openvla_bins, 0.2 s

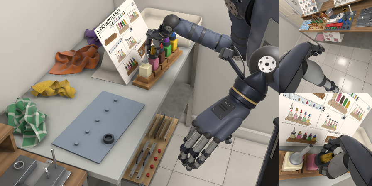R 65 -191 1656, 0 79 61, -56 -51 66, 34, tips 15 21 124, 25 71 125, 6 71 125, -10 42 56, -22 42 51. L 145 120 757, 0 79 61, 90 -27 34, 96, tips 15 12 123, 21 -106 124, 4 -106 125, -13 -107 122, -28 -104 102. Camera 997, 0 -79 -62

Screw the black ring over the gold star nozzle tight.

129 128 128 129 176 166 51 128 128 128 128 128 128 128 128 128 128 128 128 128 128 128 128 128 128 128 128 128 255 128 128 128 128 128 128 128 128 128 128 128 128 128 128 128
